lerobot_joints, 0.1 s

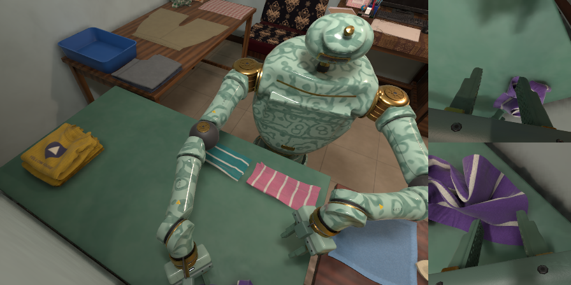R joints 101 16 -88 27 -89 68 -61, 799 -188 806, 38 41 -83, 72 -69 0, 43. L joints 99 21 -75 87 106 -94 30, 622 18 871, 22 -33 -92, 88 48 4, 44. Torso joints 167. Base. Camera 879 -147 1541, -62 -17 -77, -30 95 3
{"right_j1.pos": 100.7, "right_j2.pos": 15.9, "right_j3.pos": -88.4, "right_j4.pos": 27.0, "right_j5.pos": -88.6, "right_j6.pos": 67.6, "right_j7.pos": -61.4, "right_grip.pos": 39, "left_j1.pos": 98.8, "left_j2.pos": 21.3, "left_j3.pos": -74.5, "left_j4.pos": 87.1, "left_j5.pos": 106.3, "left_j6.pos": -93.9, "left_j7.pos": 30.4, "left_grip.pos": 40, "t1.pos": 167.4, "forward.pos": 0.0, "left.pos": 0.0, "turn_left.pos": 0.0}

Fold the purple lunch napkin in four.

{"right_j1.pos": 100.9, "right_j2.pos": 15.7, "right_j3.pos": -88.7, "right_j4.pos": 26.7, "right_j5.pos": -88.8, "right_j6.pos": 67.8, "right_j7.pos": -61.4, "right_grip.pos": 39, "left_j1.pos": 98.8, "left_j2.pos": 21.3, "left_j3.pos": -74.5, "left_j4.pos": 87.1, "left_j5.pos": 106.3, "left_j6.pos": -93.8, "left_j7.pos": 30.3, "left_grip.pos": 40, "t1.pos": 167.4, "forward.pos": 0.2, "left.pos": 0.2, "turn_left.pos": 0.0}
